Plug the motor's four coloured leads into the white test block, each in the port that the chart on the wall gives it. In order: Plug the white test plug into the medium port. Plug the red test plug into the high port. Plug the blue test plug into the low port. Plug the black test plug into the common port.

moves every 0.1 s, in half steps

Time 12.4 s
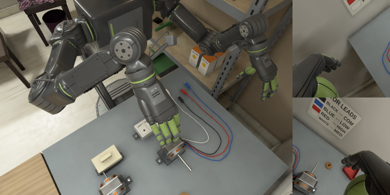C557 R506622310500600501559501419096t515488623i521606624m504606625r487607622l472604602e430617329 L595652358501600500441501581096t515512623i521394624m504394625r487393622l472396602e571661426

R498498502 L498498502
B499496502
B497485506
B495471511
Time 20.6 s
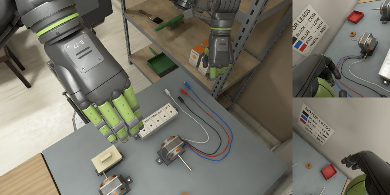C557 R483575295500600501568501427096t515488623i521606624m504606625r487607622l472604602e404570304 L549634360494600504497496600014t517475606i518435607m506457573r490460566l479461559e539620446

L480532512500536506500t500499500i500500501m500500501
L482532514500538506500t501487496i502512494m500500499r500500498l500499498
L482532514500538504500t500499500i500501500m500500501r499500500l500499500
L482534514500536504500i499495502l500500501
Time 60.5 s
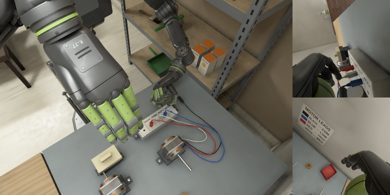C557 R482575295500600501568501427096t515488623i521606624m504606625r487607622l472604602e404570304 L517669347513548413598507519008t518469607i518436608m507456573r490460563l479461558e520645464

L516486526534494510500r500500502l500500502
L518488520534494512500r500500502
L518492516534492512500r500500502
L518496516534492510500
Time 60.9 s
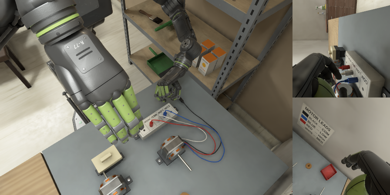C557 R483575295500600501568501427096t515488623i521606624m504606625r487607622l472604602e404570304 L521668352513569429596510526008t518469607i518436608m507456574r490460566l479461560e528637464

L518498514534494510500
L518498512534494512500
L518500510532492512500
L518502510532492510500
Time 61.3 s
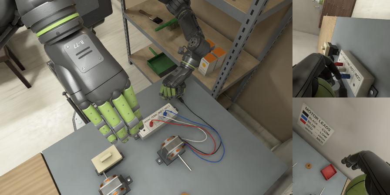C557 R483575295500600501568501427096t515488623i521606624m504606625r487607622l472604602e404570304 L525669355510585449593510534008t518469607i518436608m507456574r490460566l479461560e533632459

L516504512534494510500
L516506512534494510500e516476464
L516508510534494510500
L518508510534492512500
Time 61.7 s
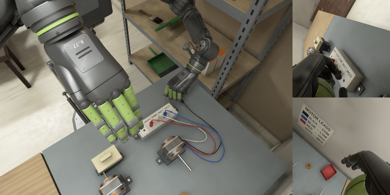C557 R483575295500600501568501427096t515488623i521606624m504606625r487607622l472604602e404570304 L529671358504596472591508541008t518469607i518436608m507456574r490460566l479461560e536627452

L518510512534492512500
L518510512532494510500
L518512512532494510500
L518516514534492510500
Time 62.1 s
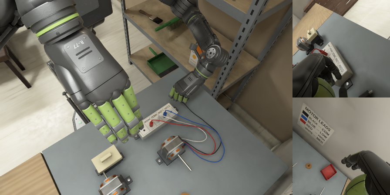C557 R483575295500600501568501427096t515488623i521606624m504606625r487607622l472604602e404570304 L533674361498600494588505547008t518469607i518436608m507456574r490460566l479461560e536625443

L520518516534492510500
L524522518530494510500
L526530522520496506500
L526536522
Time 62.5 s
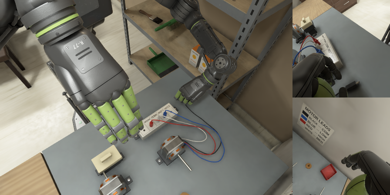C557 R483575295500600501568501427096t515488623i521606624m504606625r487607622l472604602e404570304 L539681366491598515586500552008t518469607i518436608m507456574r490460566l479461560e535623435

L516524516
hold
hold
hold
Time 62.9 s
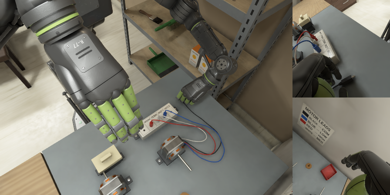C557 R483575295500600501568501427096t515488623i521606624m504606625r487607622l472604602e404570304 L540683367491598515586500551008t518469607i518436608m507456574r490460566l479461560e535624435

L492516488
L486532476500498500500
L488534480
L494526492
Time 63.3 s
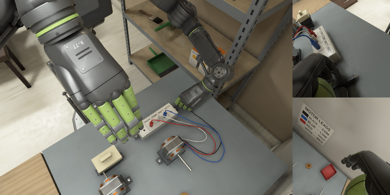C557 R483575295500600501568501427096t515488623i521606624m504606625r487607622l472604602e404570304 L539689363491598515585500552008t518469607i518436608m507456574r490460566l479461560e532625430

L498514500
L498502502
Li500501500
hold
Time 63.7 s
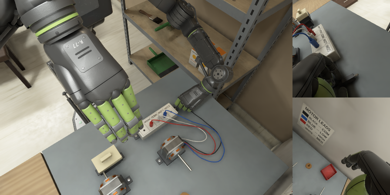C557 R482575295500600501568501427096t515488623i521606624m504606625r487607622l472604602e404570304 L538690363491598515585500552008t518469606i518437608m507456574r490460566l479461560e531626429

Lt499495500i500506500
hold
Lt500496500i501505500
Li501505500
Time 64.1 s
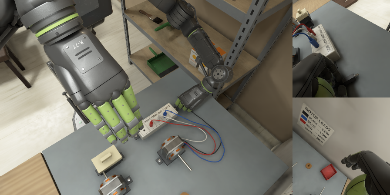C557 R483575295500600501568501427096t515488623i521606624m504606625r487607622l472604602e404570304 L539690363491598515585500552000t517464606i519443608m507456574r490460566l479461560e531626429

Li500505500
Lt500498500i500505500
Lt500501499i500501499
Lt501498498i501503497m500500498r500500498l500499498
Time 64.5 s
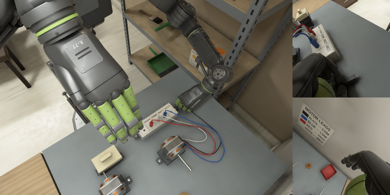C557 R482575295500600501568501427096t515488623i521606624m504606625r487607622l472604602e404570304 L538690363491598515585500552000t518465606i519446608m507456574r490460566l479461560e531626429

Lt501495497i501505496m500500497r500500497l501500497
Li501504497m500500497r500500497l501500497
L498494502t500497499i501504499m500500497r500500497l501499497
L498482500t500499500i500502500m500500497r500500497l500500498
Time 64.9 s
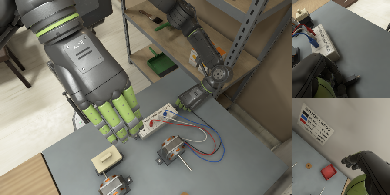C557 R483575295500600501568501427096t515488623i521606624m504606625r487607622l472604602e404570304 L538690363491598515585500552000t518464606i519446608m507456570r490460562l479460556e532626429

L496466500m500500497r500500497l500500498
L492448498496500498500t500498499i500503498m500500497r500499498l500499498
L490440496492502496500t500497499
L488446494482506494500e518488532
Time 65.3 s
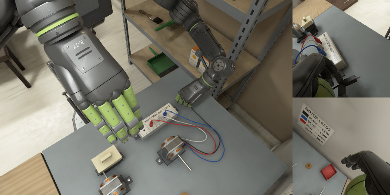C557 R483575295500600501568501427096t515488623i521606624m504606625r487607622l472604602e404570304 L537681362492599513586500552000t518464606i519447608m507456567r490459560l479459554e534624433

L486456492472508490500
L486466494468510488500r500499500
L486470494466510488500
L486474494466510488500
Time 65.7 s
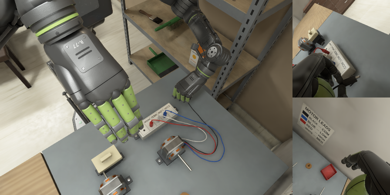C557 R483575295500600501568501427096t515488623i521606624m504606625r487607622l472604602e404570304 L535672359502599487590504544000t518464606i519447608m507456567r490458559l479459554e537624443

L486476494466510488500
L486478492466510488500
L486478492466508488500
L486482492468508488500
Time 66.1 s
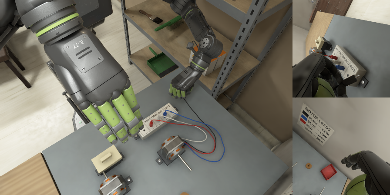C557 R483575295500600501568501427096t515488623i521606624m504606625r487607622l472604602e404570304 L532668356509592462593506536000t518464606i519447608m507456567r490458559l479459554e537626452

L486484490468510488500
L484484488466510488500
L482484486466510488500
L484486486466510488500
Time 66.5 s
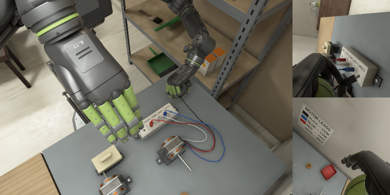C557 R483575295500600501568501427096t515488623i521606624m504606625r487607622l472604602e404570304 L529664352513579440596505527000t518464606i519447608m507456567r490458559l479459554e534630458

L482490484466510488500
L482492480466510488500
L482496478466510488500
L484502474468510488500
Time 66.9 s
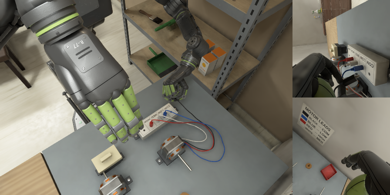C557 R483575295500600501568501427096t515488623i521606624m504606625r487607622l472604602e404570304 L526663347514560421598502519000t518464606i519447608m507456567r490458559l479459554e530635461

L484508470470508488500e478526490
L490506480480504492500
hold
L498498502
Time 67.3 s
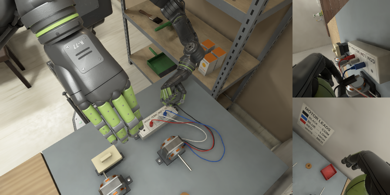C557 R483575295500600501568501427096t515488623i521606624m504606625r487607622l472604602e404570304 L524664343514550415599500516000t518464606i519447608m507456567r490458559l479459554e527639459

hold
hold
hold
L496504500488500500500
L496512500474500500500
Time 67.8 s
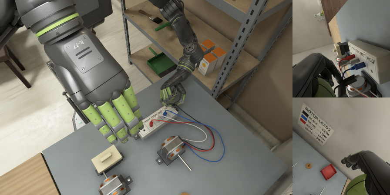C557 R483575295500600501568501427096t515488623i521606624m504606625r487607622l472604602e404570304 L524664343514545412599501516000t518464606i519447608m507456567r490458559l479459554e526640460

L496514504468500500500
L496514506468500500500
L498518504476500500500
L498520502484500500500
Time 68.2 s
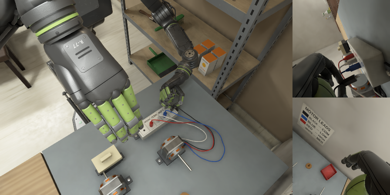C557 R482575295500600501568501427096t515488623i521606624m504606625r487607622l472604602e404570304 L523667343513528405599504515000t518464606i519447608m507456567r490458559l479459554e517648462

L498516502
L498512502
L498506504506500500500
L498504506514500502500
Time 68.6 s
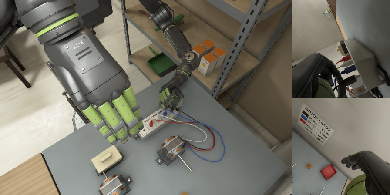C557 R483575295500600501568501427096t515488623i521606624m504606625r487607622l472604602e404570304 L523670344513528405599505515000t517464606i519447608m507456567r490458559l479459554e515649462

L498504508518500504500
L498504508518500504500
L498504508512500502500i501504499
Lt501496498i501504498m500500499r500500499
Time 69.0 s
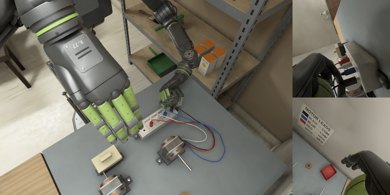C557 R482575295500600501568501427096t515488623i521606624m504606625r487607622l472604602e404570304 L523671345513537408599505516000t517464606i519446608m507456567r490458559l479459554e519646462

Li501505498m500500498r500499498l500500499
Lt501495498i501506497m500499497l500499498
L500504502t501494497i501507496r499499498
L502510502
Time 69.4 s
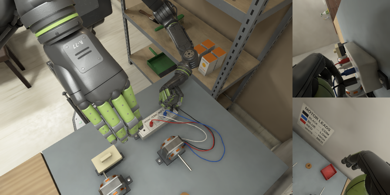C557 R482575295500600501568501427096t515488623i521606624m504606625r487607622l472604602e404570304 L523671345513537408599505516000t517464606i519447608m507455564r490457557l478458552e519646462

L502516502m500500499r500500499l500500499
L502520504
L502524506
L502528506
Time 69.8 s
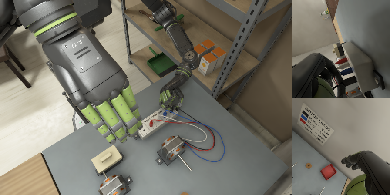C557 R482575295500600501568501427096t515488623i521606624m504606625r487607622l472604602e404570304 L523673345513537408599505516000t517463606i519447608m507455563r490457556l478458551e518647462

L502526506
L502526506
L502526506
hold
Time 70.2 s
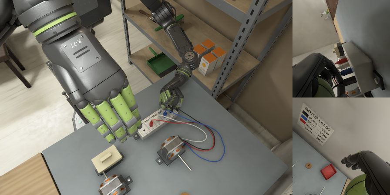C557 R482575295500600501568501427096t515488623i521606624m504606625r487607622l472604602e404570304 L523673345513536408599506516000t517463605i519446607m507455563r490457556l478458551e518647461

hold
L500514506
L498504504e508494504
L498498502
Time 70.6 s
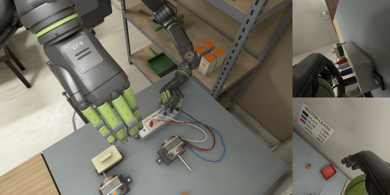C557 R483575295500600501568501427096t515488623i521606624m504606625r487607622l472604602e404570304 L523673345513538408599505516000t517463605i519446607m507455563r490457556l478458551e519646462

L498492502
hold
Lt501495498i501506497r500499499
hold
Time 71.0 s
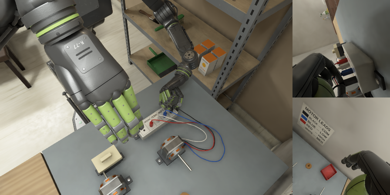C557 R483575295500600501568501427096t515488623i521606624m504606625r487607622l472604602e404570304 L523673345513538408599505516000t518463606i519447608m507455563r490457556l478458551e519646462

Li501507497
L500494502i501506497
L500494504t500499499i500500498m500500502r500501502l500501501
L498492506t499507501i499489500m500500504r500502505l500501503
L492486520t499512499i498482500m500503508r500504507l501503506
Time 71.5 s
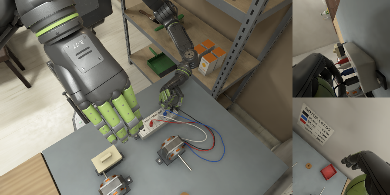C557 R483575295500600501568501427096t515488623i521606624m504606625r487607622l472604602e404570304 L523672345513537408599505516000t518465606i519444607m507455565r490458558l478459552e519646463

L486480530504502500500t499514502i498483501m499501508r500502507l501502507
L478468526514504500500i499491500m499500506
L472460514524504500500t500504500m500499504r500500502
L472458500530502500500m500500502r500500502
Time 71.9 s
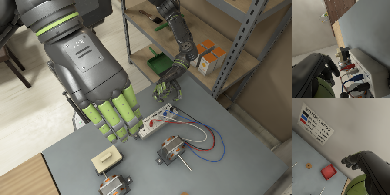C557 R483575295500600501568501427096t515488623i521606624m504606625r487607622l472604602e404570304 L520667350512544411599504515021t517478608i517428608m506457573r490460565l479461559e524641468

L474462492534502500500
L474464484532504500500
L474464482528504500500
L482476490518502500500
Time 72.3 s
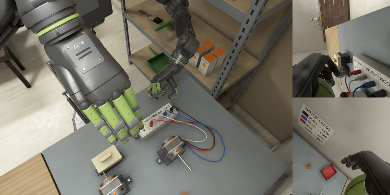C557 R483575295500600501568501427096t515488623i521606624m504606625r487607622l472604602e404570304 L514659348510565424599500513021t517478606i517428608m506457574r490460566l479461559e532633459

L492490498
hold
L498498502
hold
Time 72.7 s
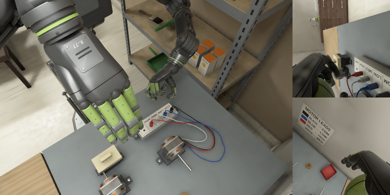C557 R483575295500600501568501427096t515488623i521606624m504606625r487607622l472604602e404570304 L513658347510567426599499513021t517478606i517428608m506457574r490460566l479461559e532632457

hold
hold
hold
hold
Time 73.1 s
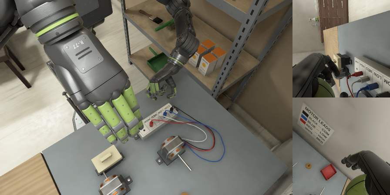C557 R483575295500600501568501427096t515488623i521606624m504606625r487607622l472604602e404570304 L513658347510567426599500513021t517478606i517428608m506457574r490460566l479461559e532632457

hold
hold
hold
hold
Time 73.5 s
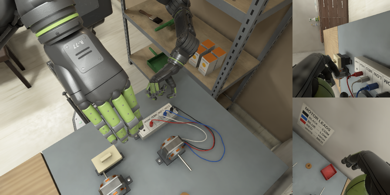C557 R483575295500600501568501427096t515488623i521606624m504606625r487607622l472604602e404570304 L513658347510567426599500513021t517478606i517428608m506457574r490460566l479461559e532633457

done
